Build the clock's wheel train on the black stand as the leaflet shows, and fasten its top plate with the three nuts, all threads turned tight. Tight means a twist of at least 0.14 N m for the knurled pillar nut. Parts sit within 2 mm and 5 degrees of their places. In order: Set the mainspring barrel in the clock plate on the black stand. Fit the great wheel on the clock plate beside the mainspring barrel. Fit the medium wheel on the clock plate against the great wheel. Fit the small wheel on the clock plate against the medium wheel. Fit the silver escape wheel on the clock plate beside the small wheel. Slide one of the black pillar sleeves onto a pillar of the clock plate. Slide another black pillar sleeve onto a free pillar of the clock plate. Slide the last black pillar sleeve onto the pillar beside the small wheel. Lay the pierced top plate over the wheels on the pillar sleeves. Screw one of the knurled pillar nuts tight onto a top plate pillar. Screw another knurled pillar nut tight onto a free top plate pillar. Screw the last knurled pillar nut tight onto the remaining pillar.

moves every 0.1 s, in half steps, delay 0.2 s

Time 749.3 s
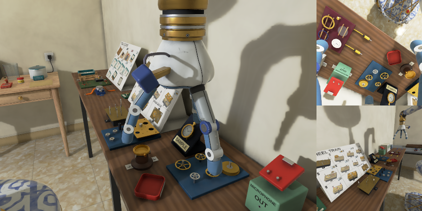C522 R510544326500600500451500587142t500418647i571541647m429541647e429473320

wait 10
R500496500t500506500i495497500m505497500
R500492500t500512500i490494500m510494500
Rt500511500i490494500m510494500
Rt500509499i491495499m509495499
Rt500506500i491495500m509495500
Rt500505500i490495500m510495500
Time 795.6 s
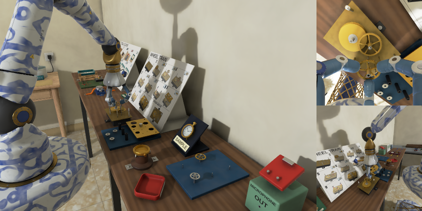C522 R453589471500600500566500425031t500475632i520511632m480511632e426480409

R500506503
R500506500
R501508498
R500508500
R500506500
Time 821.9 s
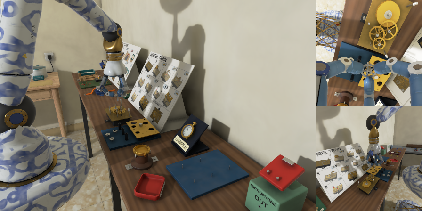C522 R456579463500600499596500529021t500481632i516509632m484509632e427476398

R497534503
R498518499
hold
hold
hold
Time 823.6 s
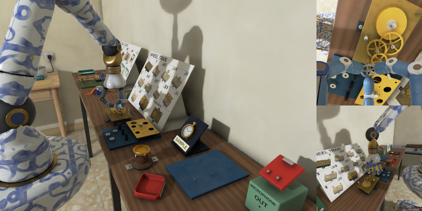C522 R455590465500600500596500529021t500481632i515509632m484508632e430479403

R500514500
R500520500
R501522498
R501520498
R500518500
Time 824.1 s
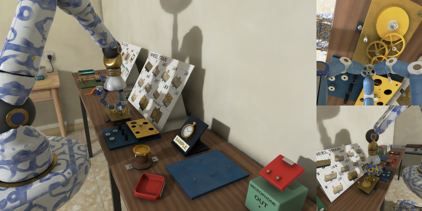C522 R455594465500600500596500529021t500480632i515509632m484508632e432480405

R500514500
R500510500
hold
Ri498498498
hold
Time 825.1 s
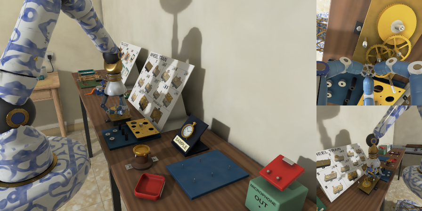C522 R455597465500600500596500529021t500480632i515509632m484508632e433481407

Rt500497500i503502500m497501500
Rm497501500
Ri503502500m498502500
Rt500499500
R500496500
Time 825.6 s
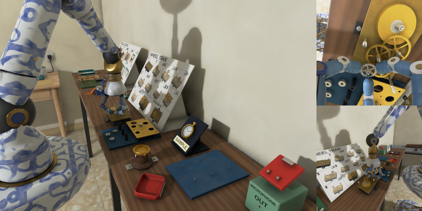C522 R455597465500600500596500529028t500478632i519511632m481510632e433481407

R500490500
R500478500
R501466498
R501464498
R500472500
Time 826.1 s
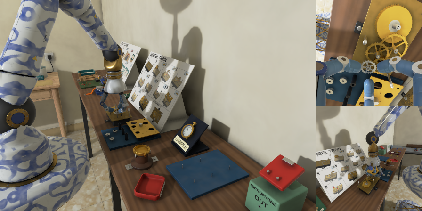C522 R455592465500600500596500530029t500477632i520511632m481511632e431480404

R500486500
R500494500
hold
hold
hold
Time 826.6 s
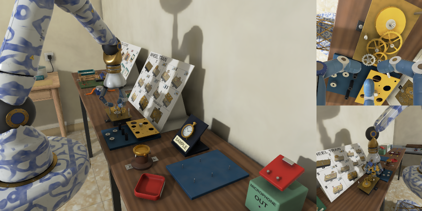C522 R455588465500600500596500530029t500477632i520511632m481511632e430479403

R500496500500492500500t500502500i499500500m501500500
R501490498500484500500t500504499i496498498m504498498
R502486494500472500500t500501500i499500500m501500500
R506484487500458500500t500503499i497498499m504498499
R510488475499448502500t500500501i500500501m499500501
R514494465499440502500t500501500i498499500m502499500
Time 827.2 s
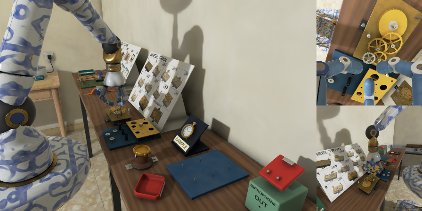C522 R455586464500600500589500545025t500479632i518511631m483510632e430478400

R516500459500436500500t500499501i501500501m499501501
R514500457500438500500
R516500459499438502500
R516500459499438502500
R515500463500444500500m499500500
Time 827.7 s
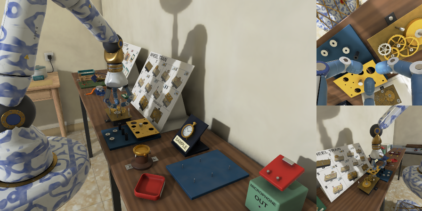C522 R459585454500600500551500586024t500480633i518510632m483510632e429475393

R511500468500452500500
R508498478498466499500
R506498487498480499500
R502500494499490502500
hold
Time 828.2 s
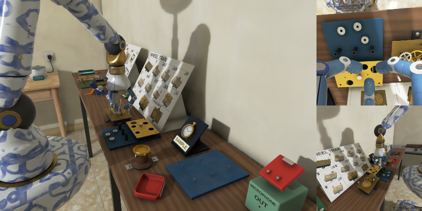C522 R463585445500600500510500599025t500479633i518510632m482510632e428474389

hold
hold
R499508502
R496520505
R494536508
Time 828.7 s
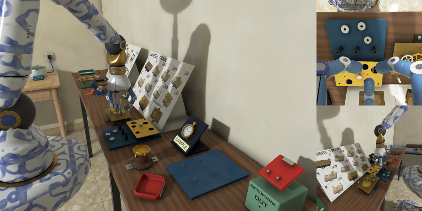C522 R463586445499600500507500600025t500479633i518510632m482510632e429474390

R491548508
R491552508
R491546508501500498500
R493538505
R497530500
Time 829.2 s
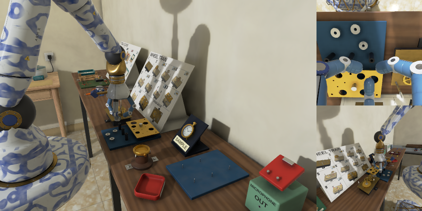C522 R461597447499600500507500600025t500479633i518510632m482510632e435478395

R500522500
R500518500
R500510500
R500502500
hold
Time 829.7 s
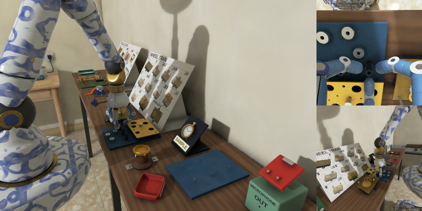C522 R460604447500600500507500600025t500479633i518510632m482510632e438480399

hold
Rt500505500i496498500m504498500
hold
Rt500505500i496498500m504498500
Rt500504500i496498500m504497500
Rt500504500i496498500m504497500
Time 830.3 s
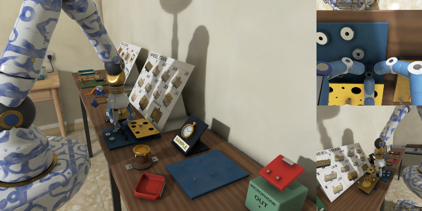C522 R460604448500600500507500600017t500484633i514508632m485509632e438480398

Rt500504500i496498500m504497500
Rt500505500i496498500m504498500
Rt500500499i500499500m502499500
Rt500501498i497498498m503499498
Rt500503496i494497495m505497495
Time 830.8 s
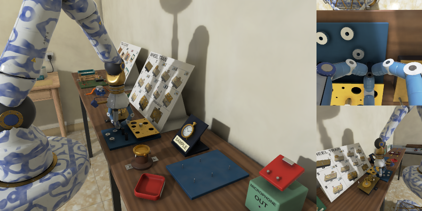C522 R460604448500600500507500600008t500489634i511507633m489506633e438480398

R500496500t500504497
R500488500i495497496
R500482500m504498498
R500478500
R500476500
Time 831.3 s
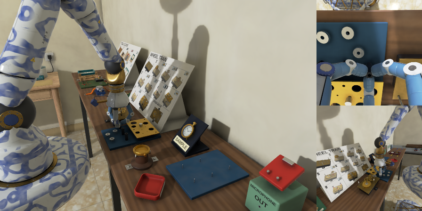C522 R460601448500600500507500600007t500488632i510506632m490505632e437479397

R500474500
R500480500
R500490500
hold
hold
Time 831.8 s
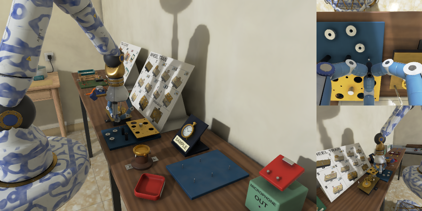C522 R460596448500600500507500600007t500488632i510506632m490505632e434477395

R500488500500496500500
R500474500500492500500
R495458506500484500500
R489450517500476500500
R478460536499472502500
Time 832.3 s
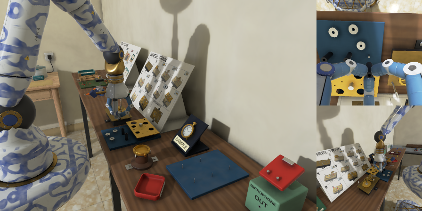C522 R460591448500600500501500600007t500488632i510506632m490505632e431476392

R468476554499472502500
R457490571500470500500
R452498577500468500500
R456500570500472500500
R467502556500478500500
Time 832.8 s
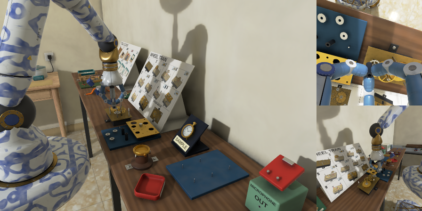C522 R449585466500600499470501595007t500488632i510506632m490505632e432477398

R479506535502486501500
R489512517502494501500
R496510505
hold
hold
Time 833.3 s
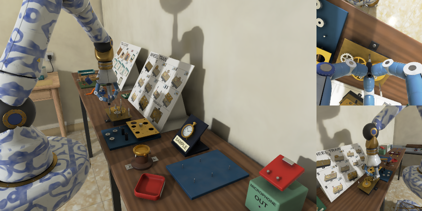C522 R445587472500600499462500593007t500488632i510506632m490505632e434480404

R500498500501500498500
hold
hold
hold
R500502500
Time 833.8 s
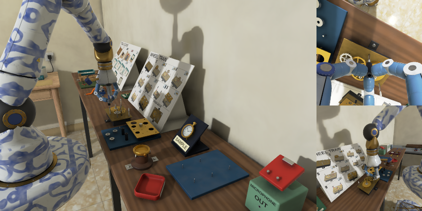C522 R445587472500600500462500593007t500488632i510506632m490505632e434480404

R500504500
R500506500
R500508500
R500510500
hold
hold
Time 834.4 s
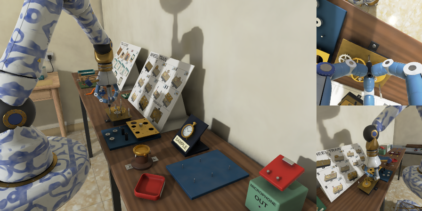C522 R445589472500600500462500593007t500488632i510506632m490505632e434481405

hold
R500508500
R500518500
R500524500
R500526500
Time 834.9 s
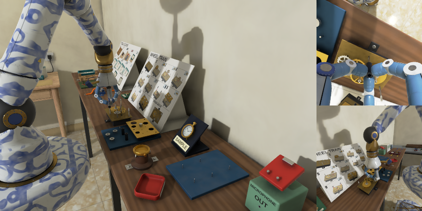C522 R445592472500600500462500593007t500488632i510506632m490505632e435482406

R500526500
R500524500t500503499i496496497m504497497
R498518499
R498512499
R500506500
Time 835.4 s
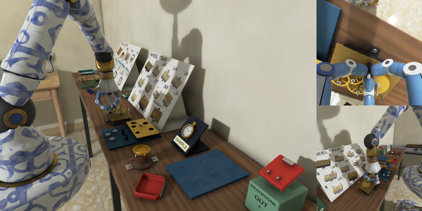C522 R445598472500600500462500593007t500488632i511505632m490505632e437484409

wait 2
Rt500502499i496498498m503499498
Rt500501499i499499499m501500499
Rt500499500i501500500m499500500
Rt500499500i501501500m499500500
Rt500498500i502501500m498501500
Rt500497500i502501500m498501500
Rt500494500i505503500m495503500
Ri504503500m496503500
Rt500497500m497503501
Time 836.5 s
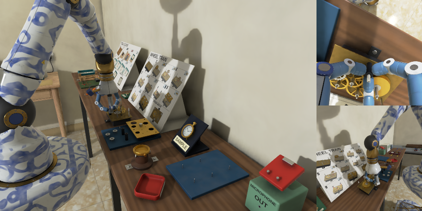C522 R445599472500600500462500593015t500484633i514507632m487506632e437484409

Ri501501501
R500498500
R500492500
R500482500
R501470498
